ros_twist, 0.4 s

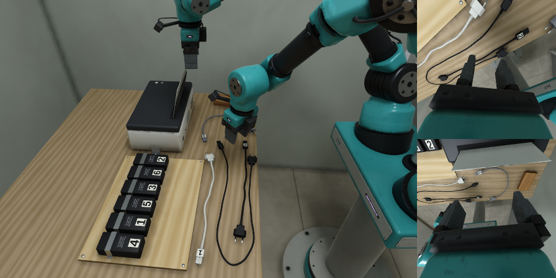R 686 -233 308, 0 0 -100, 0 -100 0, 94. L 548 -41 145, 9 -10 -99, -75 -66 0, 42. Camera 621 624 695, 2 -76 -65, -100 -1 -2

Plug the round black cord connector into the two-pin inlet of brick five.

right_twist: {linear: {x: 0.000, y: 0.000, z: 0.000}, angular: {x: 0.00, y: 0.00, z: 0.00}}
right_gripper: {position: 0.094}
left_twist: {linear: {x: -0.057, y: -0.120, z: -0.100}, angular: {x: -0.10, y: -0.06, z: -0.72}}
left_gripper: {position: 0.042}
